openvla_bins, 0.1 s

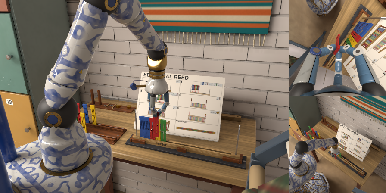R 46 64 1005, 0 93 38, 38 -35 86, 3, tips 0 -12 146, 6 6 144, -6 6 144. Base. Camera 664, -3 -92 -39

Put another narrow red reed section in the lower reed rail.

142 126 138 127 128 128 7 128 128 128 128 128 128 128 128 128 128 128 128
